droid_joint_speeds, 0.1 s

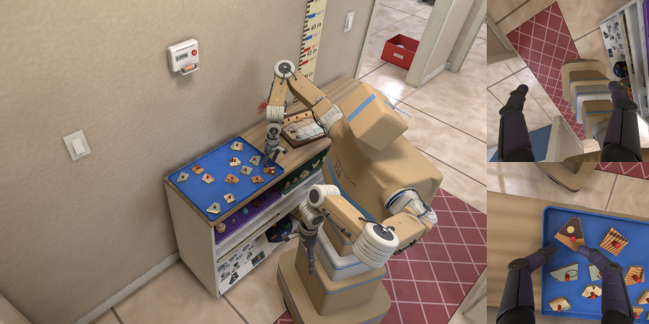R joints -38 120 24 139 -62 -2 125, 259 -406 57, 0 -2 -100, 86 50 -1, 31, tips 0 -24 146, 0 23 146. L joints 119 25 -98 112 -83 22 -93, 370 164 182, 1 0 -100, 0 -100 0, 126, tips 0 75 146, 0 -74 147. Torso joints 416. Base. Camera 787 724 1286, -23 -67 -70, -95 31 1

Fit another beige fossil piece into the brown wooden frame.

[-0.10, 0.07, 0.02, -0.02, 0.08, -0.05, 0.04, 0.75, 0.000, 0.000, 0.000, 0.000, 0.000, 0.000, 0.00, 0.00, 0.00, 0.01, 0.00, 0.00, 0.01, 0.00, 0.000, 0.000, 0.000, 0.000, 0.000, 0.000, 0.000, 0.000, 0.000, 0.00]
